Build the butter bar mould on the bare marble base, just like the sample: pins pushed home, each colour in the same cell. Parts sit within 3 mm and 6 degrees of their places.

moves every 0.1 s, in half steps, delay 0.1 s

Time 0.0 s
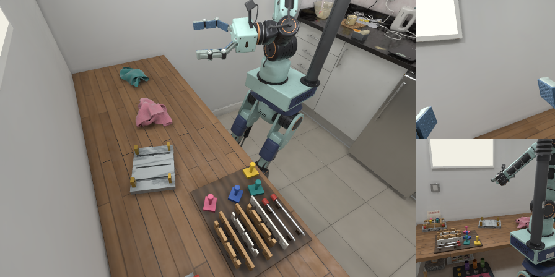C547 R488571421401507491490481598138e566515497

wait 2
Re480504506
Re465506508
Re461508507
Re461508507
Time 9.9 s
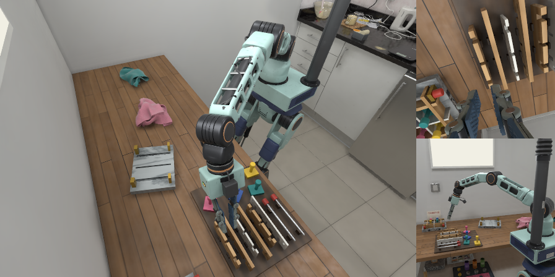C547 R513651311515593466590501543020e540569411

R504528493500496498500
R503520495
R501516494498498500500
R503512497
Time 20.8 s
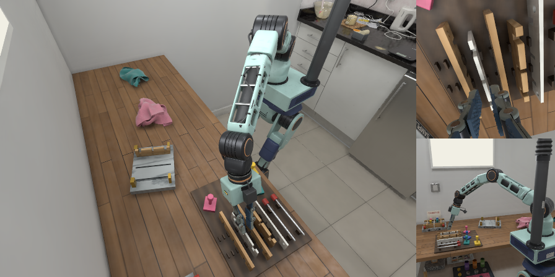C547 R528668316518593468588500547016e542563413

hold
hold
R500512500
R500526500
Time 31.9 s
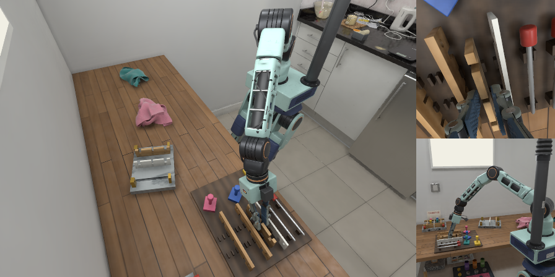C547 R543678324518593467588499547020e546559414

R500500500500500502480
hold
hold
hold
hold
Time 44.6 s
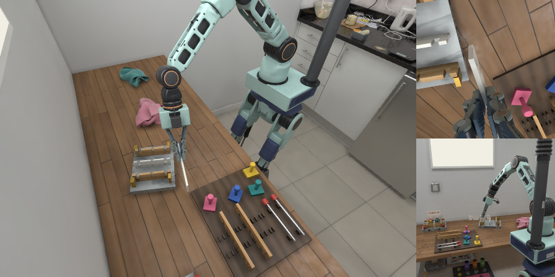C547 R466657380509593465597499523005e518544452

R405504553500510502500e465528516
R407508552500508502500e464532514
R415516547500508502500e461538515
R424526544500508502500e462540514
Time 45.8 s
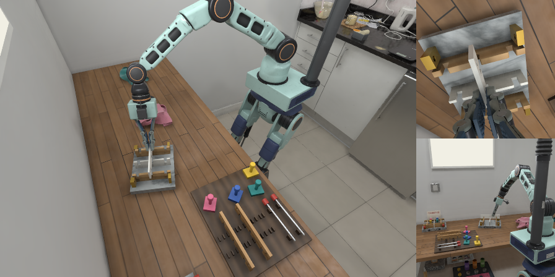C547 R441666394506593464599500515005e505558457

R502526499498500500500
R502524500
R500524502
R500524500
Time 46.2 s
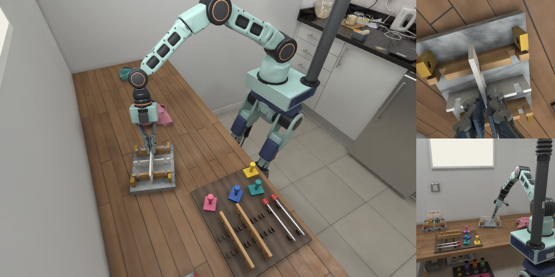C547 R442671394506593463599500515005e503560457

R500522500
R500522500
R500520500
R500518500
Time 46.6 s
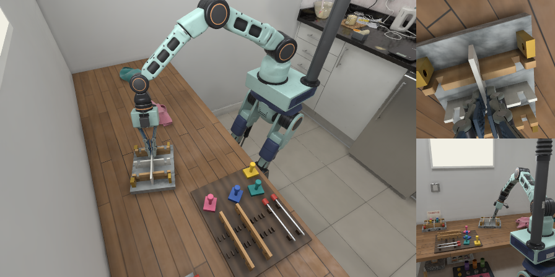C547 R442675394506593463599500515005e502563456

hold
hold
hold
R500502500500500500510
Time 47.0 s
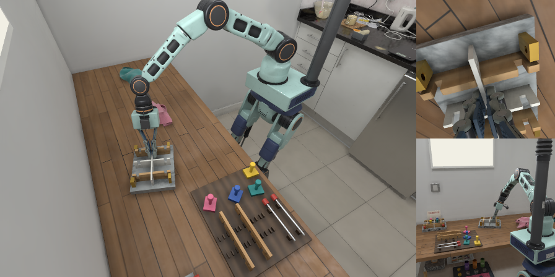C547 R442676394506593464599500515005e502564456

hold
hold
hold
R500490500
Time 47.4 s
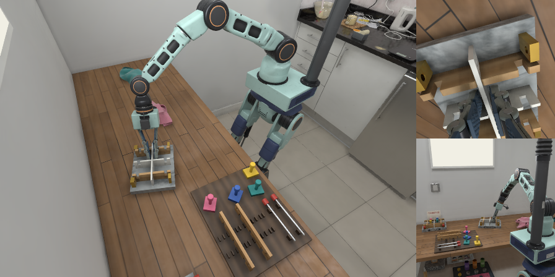C547 R442677394506593464599500515016e502564456

R500472498
R511452488500498500504
R530438470500496500500
R548442452500494500500
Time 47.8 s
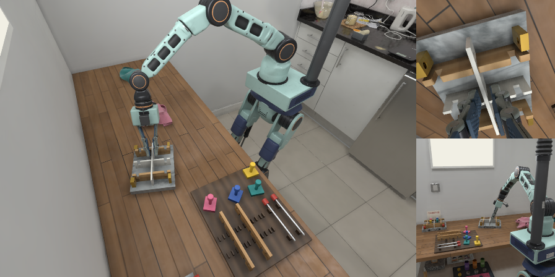C547 R445667391506593463599500516020e505558456

R561460441500492500500
R570478430500492498500
R573490427502490499500
R572496429502490500500
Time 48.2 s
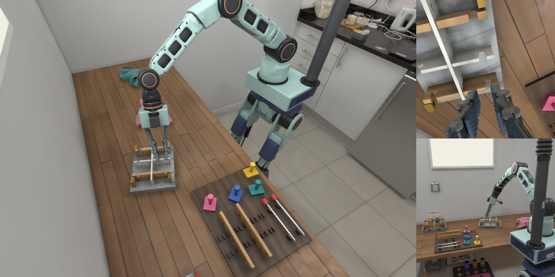C547 R459661377508593465597500523020e512552449

R572498429500490500500
R572500431498492500500
R572502429500492500500e531500458
R573500427500490500500e531502456
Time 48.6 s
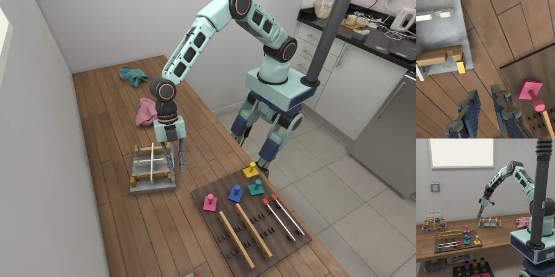C547 R475661361510593465596500529020e519551441

R573500427500490500500e529506457
R572500431498490500500e528508461
R572500429498490500500
R571500428500492500500
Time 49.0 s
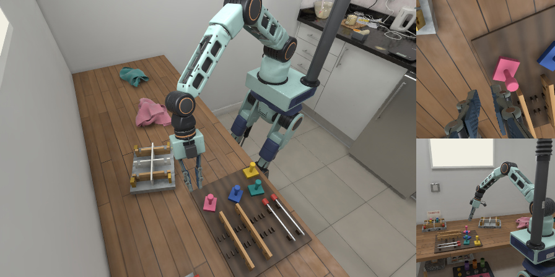C547 R491661345513593466593500536020e526553432

R572500429500492500500
R572504429498490500500
R572508429498490500500
R565518433498492500500
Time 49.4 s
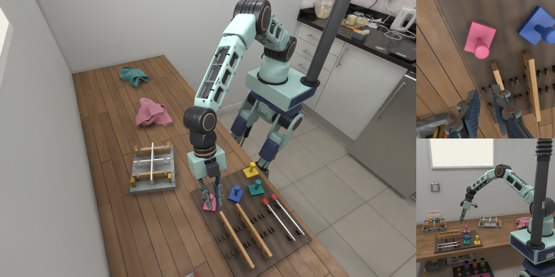C547 R507662329516593467590500543020e532558422

R559530442498494500500
R543536457498494500500
R522534476
R508524492
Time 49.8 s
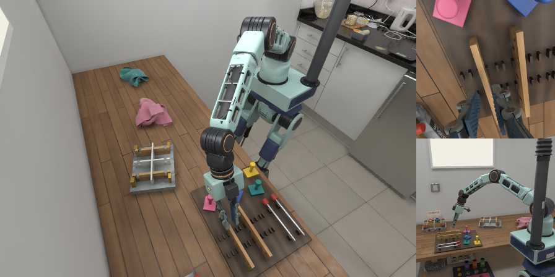C547 R517670320517593467589500547020e535566415

hold
hold
hold
hold
R500514500
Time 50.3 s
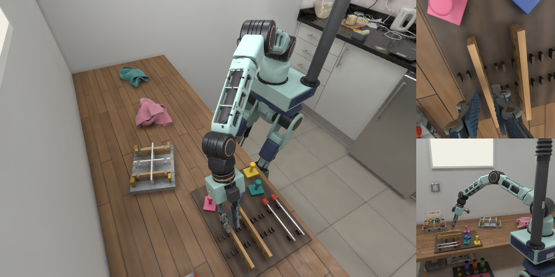C547 R517670319517593467589500546020e535566415

R500526500
R500534500
R498532500
R500528500
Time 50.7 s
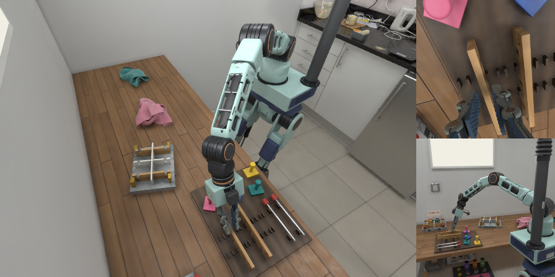C547 R517677319517593467589500547020e534570414

R500522500
R500512500
hold
hold
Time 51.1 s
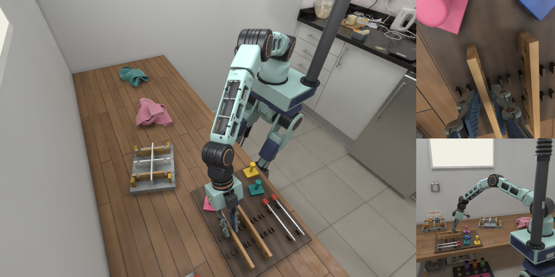C547 R517680319517593467589500546020e534572413

R500500500500500500480
hold
hold
hold
hold
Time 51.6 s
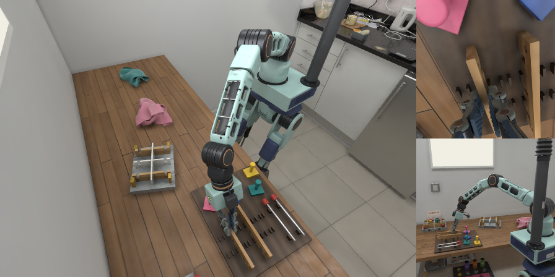C547 R517680319517593467589500546010e534572413

hold
hold
hold
R500478500
R499452504
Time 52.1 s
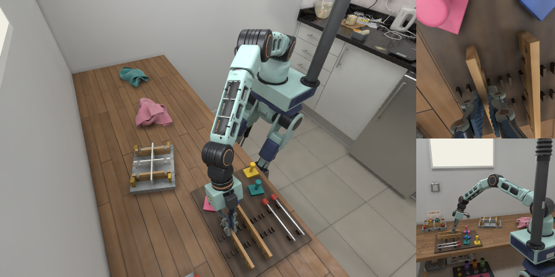C547 R517680319517593467589500546009e534571414

R491424512
R479414526502504500500
R460422546502506499500
R445442567500508498500
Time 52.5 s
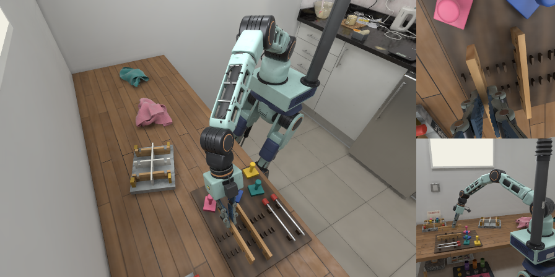C547 R514663323516593467590500545009e534559421

R436468579500508498500e482450551
R433484583502510500500
R431494582502510500500
R431500584502510500500
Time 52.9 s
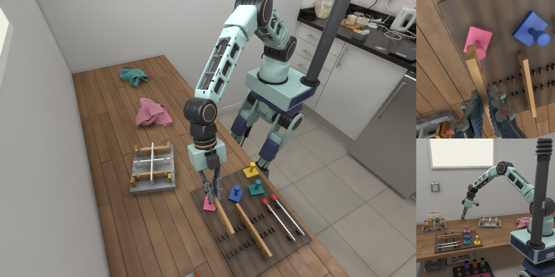C547 R500657341514593466592500538009e529549432

R430500586500510498500
R431500584500512500500
R431500584502510500500
R433500583502510500500
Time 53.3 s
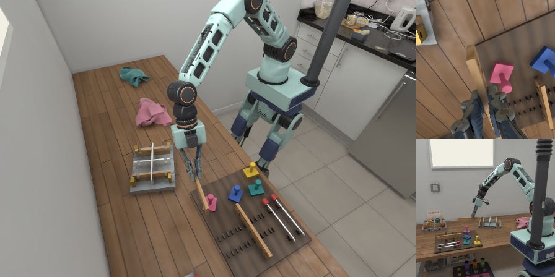C547 R484657360511593464595500530009e523545443

R433500585500510500500
R430500586500510500500
R431502584500510500500
R433508583502510500500
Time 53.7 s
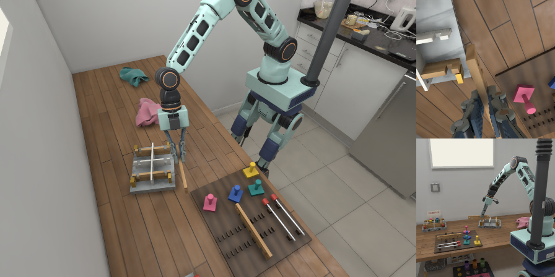C547 R469657379508593464597500523009e518544453

R436518577500510500500
R443524567500510500500
R462530546e481516512
R482528524500504500500
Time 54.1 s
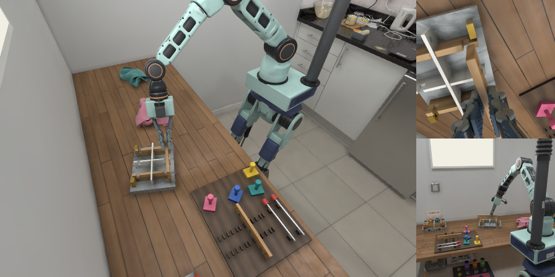C547 R456661395506593463599500516009e512547459

R494518507
hold
hold
hold
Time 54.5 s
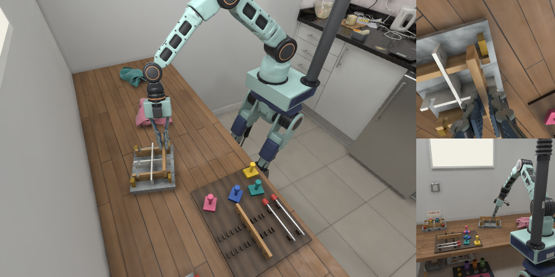C547 R455665396506593463599500515009e511548459

hold
R500508500500500502500
R502518500497500503500
R502524499
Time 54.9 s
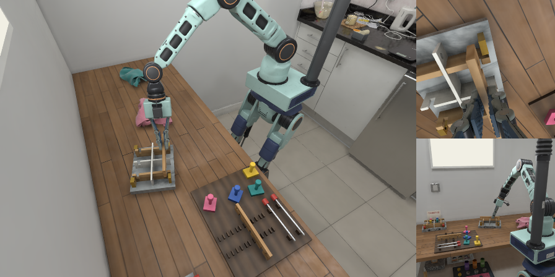C547 R455666396505593463599501515009e511548460

R500524500
R498524500
R500524500
R500524500
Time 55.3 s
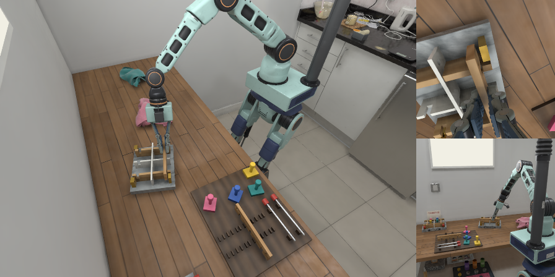C547 R455671396505592462599501515009e508551459

R500522500500502502500
R500522500
R502518500500500500500
R500510500
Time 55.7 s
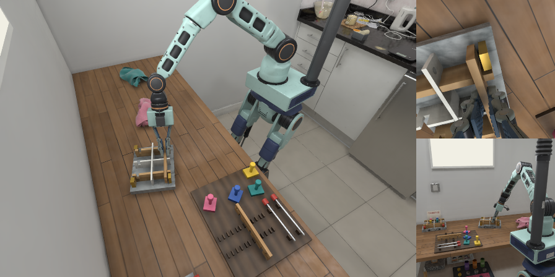C547 R455676396504592462599502514009e507554459

hold
hold
R500502502500500500511
hold
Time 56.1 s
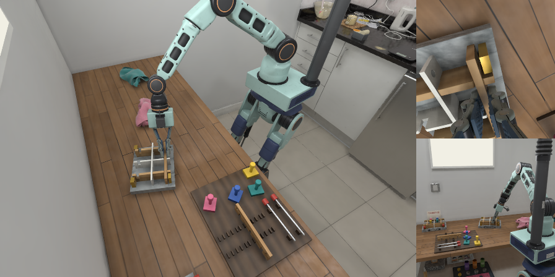C547 R455677396504593462599502514009e507554459

hold
hold
R500488498
R500468498
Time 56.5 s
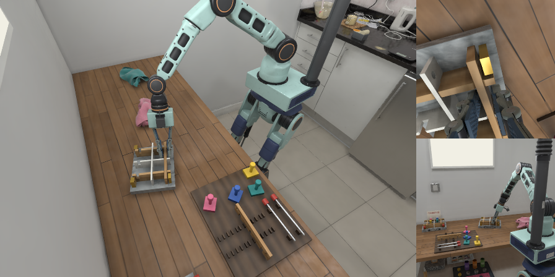C547 R455677396504593462599502514020e507553459

R513448487500498500500
R537438468500494500500
R560444448500492500500
R573462435500492498500
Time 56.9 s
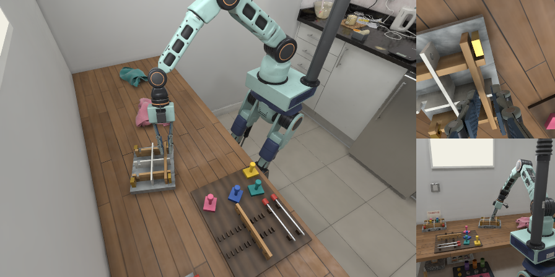C547 R460665391505592462599502517020e514545457

R579480428500490498500
R579492426502488500500
R579498428502490500500
R583500427500490498500
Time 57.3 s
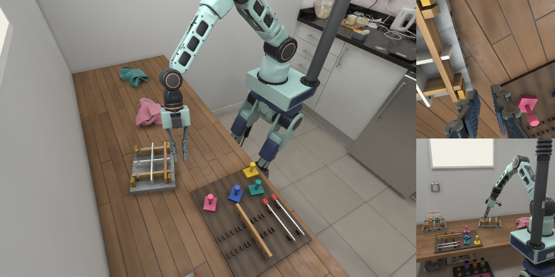C547 R477661376507593464597502524020e522542449

R581500429500490498500e531500458
R579500428500490500500e533502456
R581500427498488500500e531504458
R581500429499488498500
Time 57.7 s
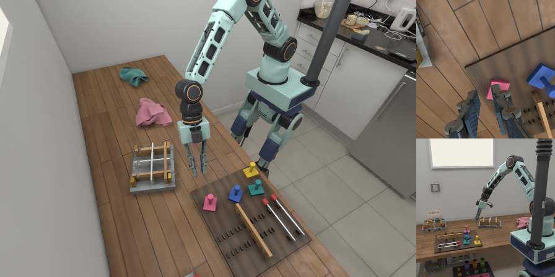C547 R498661358511593465594501533020e529543440

R581500429500490498500
R581500427500490500500
R581502427498490500500
R578506430498490500500
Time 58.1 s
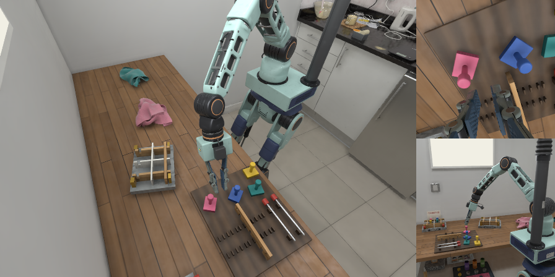C547 R513661344514593466592500539020e535546430

R578516432498490500500
R571528437498492500500
R552534453500494500500
R529534474500496500500
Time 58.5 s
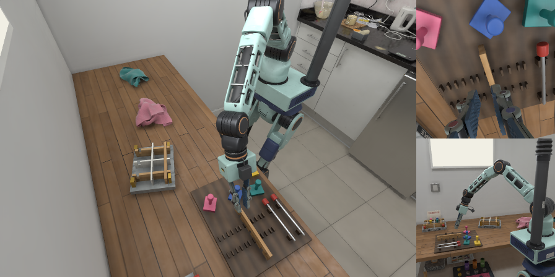C547 R529666329517593467589500546020e541553421

R511526490
R502512499
hold
hold
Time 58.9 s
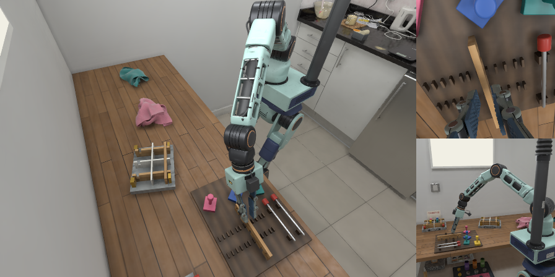C547 R532671327517593467588500547020e541555419

hold
R500512500
R500524498
R500532498
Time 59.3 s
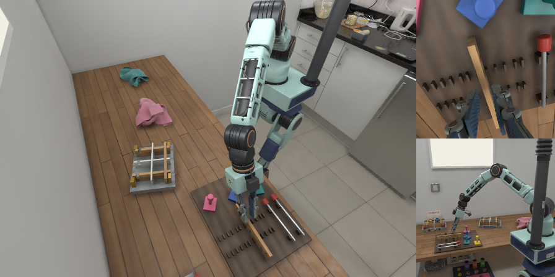C547 R532673327518593467588500547020e540557418

R500534500
R500530500
R500522500
R500512500
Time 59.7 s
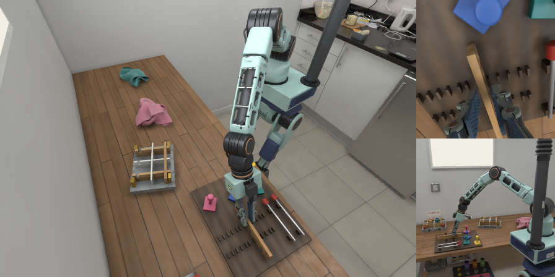C547 R532679327518593467588500547020e539560416

hold
hold
R500500502500500500480
hold
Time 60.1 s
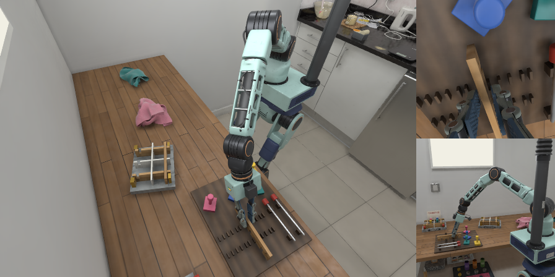C547 R532680327518593467588500547019e539560416

hold
hold
hold
hold
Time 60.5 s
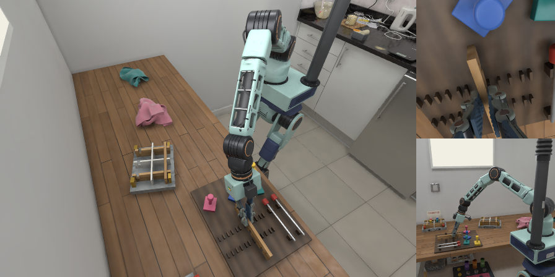C547 R532680327518593467588500547009e539560416

hold
hold
R498478500
R498454501
R488428507
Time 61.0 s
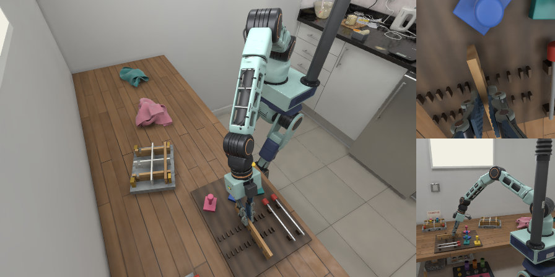C547 R532675327517593466588500547009e539558418

R473414516500502498500
R447422531500506498500e497454540
R427442546500506500500
R416468552500506500500
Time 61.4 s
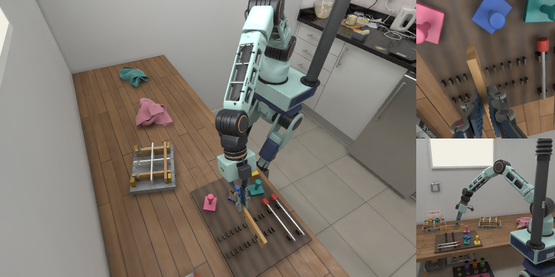C547 R521659334516593466590500544009e538548426

R409484554500508500500
R408496558502510499500
R410498559502508500500
R410500557500508500500
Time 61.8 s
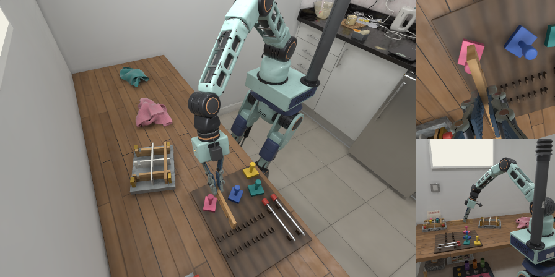C547 R501657347515593465593500538009e530546434

R408500556500508500500
R408500556500508500500
R408500556500510502500
R408500558500510502500
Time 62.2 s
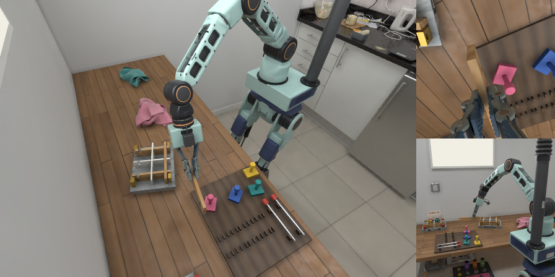C547 R481657359512593464595500531009e522548442

R408500558500508500500
R406500558500508500500e466522521
R408502556500508500500
R408500558500510502500
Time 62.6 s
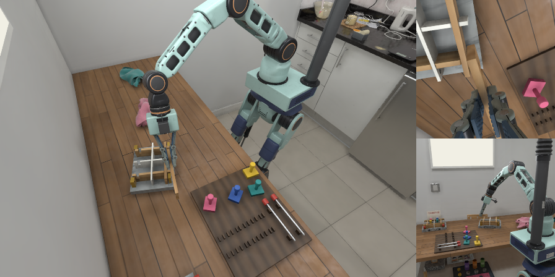C547 R461657372510592463597500526009e514552447

R408502558500510502500
R408504558500508500500
R410508557500508500500
R416516552500508500500
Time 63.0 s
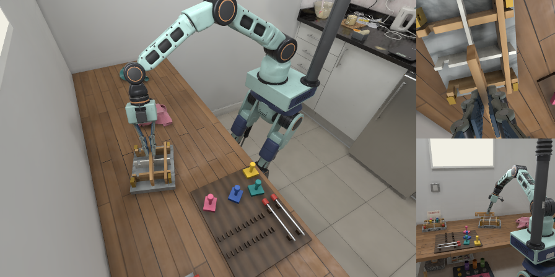C547 R440658385508593463598499519009e505561452

R427524546500508502500
R449530531500506502500
R474528514
R491518504
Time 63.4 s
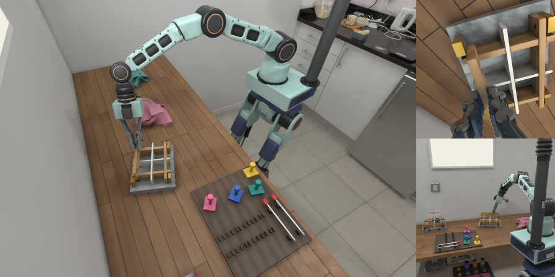C547 R428664392506593463599500515009e499571455

hold
hold
R502508500
R502520500
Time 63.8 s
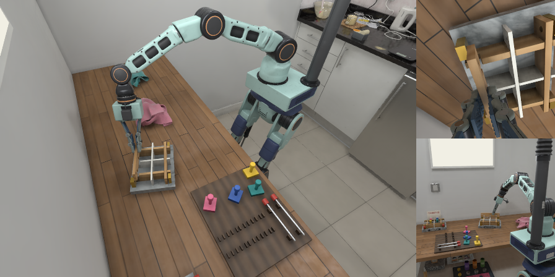C547 R428665393506593463599500515009e499571455

R500524500
R500524500
R502524500
R500522500
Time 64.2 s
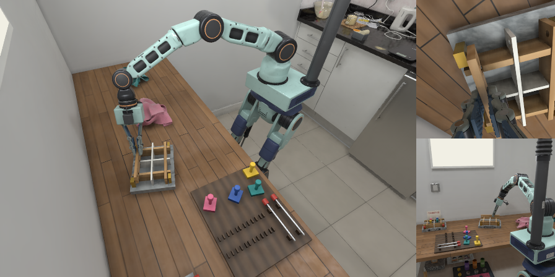C547 R429671393506593463599500515009e498574455

R500520500
R500520500
R500520500
R500516500
